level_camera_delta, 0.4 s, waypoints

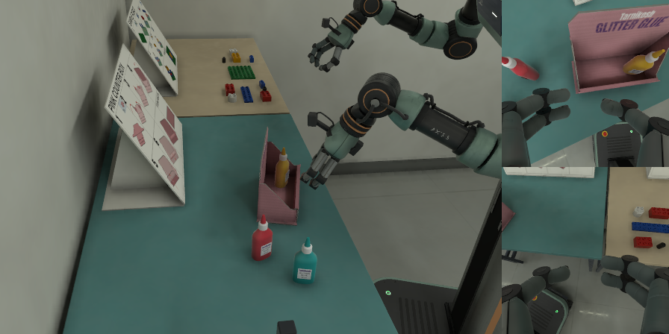R 219 499 1381, -59 78 -19, -30 1 95, 36, tips 0 -27 129, 12 26 131, -12 26 130. L 144 544 837, -45 88 16, 30 -2 95, 36, tips 0 27 129, 12 -26 131, -12 -26 131. Base. Camera 1525, 2 53 85, 100 -3 0

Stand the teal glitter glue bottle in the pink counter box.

R500500500500500500501t500500500i500500500m500499500 L506504368498443499501t500500500i500500500m500500500
